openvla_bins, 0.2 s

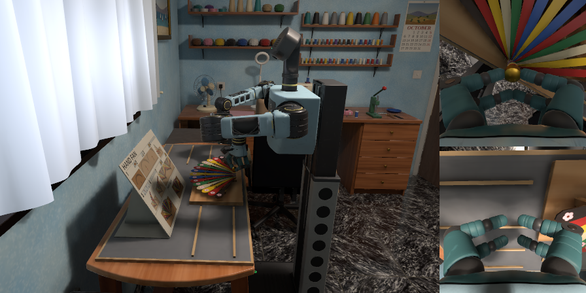R 16 -10 1722, -1 95 32, -3 32 -95, 13, tips 19 -15 109, 19 14 109, -19 15 109, -19 -15 109. L 83 113 1473, -1 95 32, -52 -28 80, 17, tips 19 16 108, 19 -17 109, -19 -6 108, -19 6 108. Base. Camera 662, 1 -95 -32

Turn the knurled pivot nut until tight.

128 128 128 128 128 128 30 128 128 128 128 128 128 128 128 128 128 128 128 128 130 122 127 202 153 6 128 128 128 128 128 128 128 128 128 128 128 128 128 128 128
